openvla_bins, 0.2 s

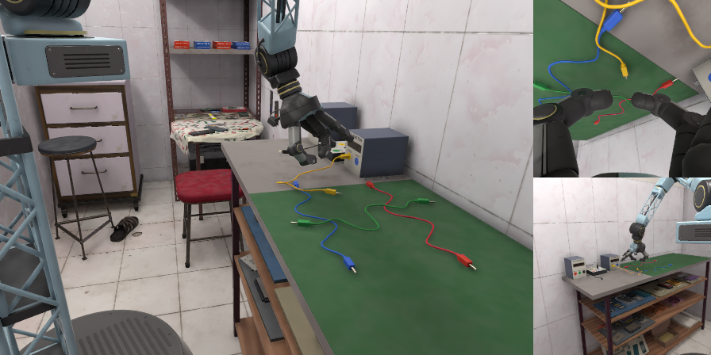R 133 -46 942, 40 91 12, 64 -36 68, 23, tips 0 -24 158, 30 124 157, 0 22 160, -30 125 157. Camera 1242, 2 -93 -37

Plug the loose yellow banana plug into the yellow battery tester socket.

142 144 128 123 102 107 38 128 128 128 128 128 128 128 128 128 128 128 128
